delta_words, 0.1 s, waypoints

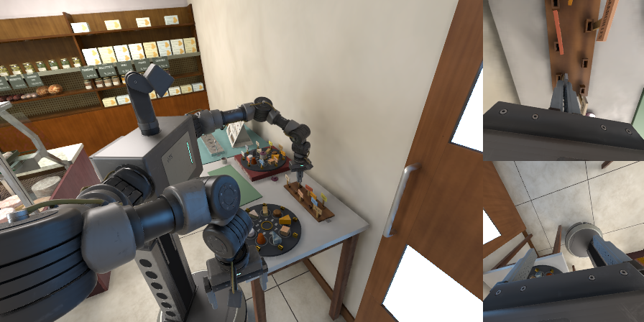R -55 525 293, 0 100 0, -95 0 -30, 110. L 258 739 1020, 0 100 0, -99 0 -13, 4. Base. Camera 1667, -5 50 87, 100 9 0

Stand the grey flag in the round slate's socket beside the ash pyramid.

R away 1 tipaway 0 L left 26 up 41 near 19 tipaway 0 close 1 B500500500
